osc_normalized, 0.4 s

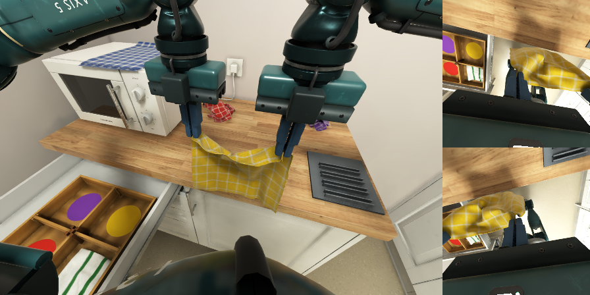R 329 -64 399, 0 -1 -100, -15 -99 1, 3. L 359 101 397, 1 1 -100, -16 -99 -1, 3. Base. Head 8 42. Camera 112 12 584, 73 10 -67, 14 -99 0

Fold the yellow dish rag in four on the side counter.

[-0.010, -0.010, -0.137, 0.000, 0.000, 0.000, 0.90, -0.009, 0.010, -0.130, -0.007, -0.002, 0.000, 0.89, 0.000, 0.000, 0.000, 0.000, 0.000]
